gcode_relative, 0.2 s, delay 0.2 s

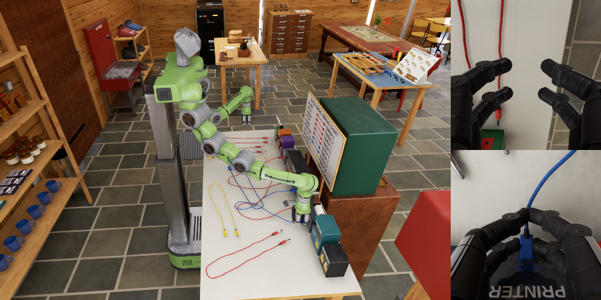R 563 -478 847, -3 0 -100, -2 100 0, 0, tips 19 -1 147, 18 8 148, -18 13 145, -18 -12 146. L 398 411 903, 0 0 -100, 0 100 0, 30, tips 18 23 147, 18 -23 147, -18 -23 147, -18 23 147. Base. Camera 186 -1363 1918, 2 82 -57, 100 -5 -3

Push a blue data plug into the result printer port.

T1 G91 G1 X5.1 Y0.8 Z0.3
T2 G91 G1 X0.0 Y0.0 Z0.0 A0.0 B0.0 C0.0 S30.1
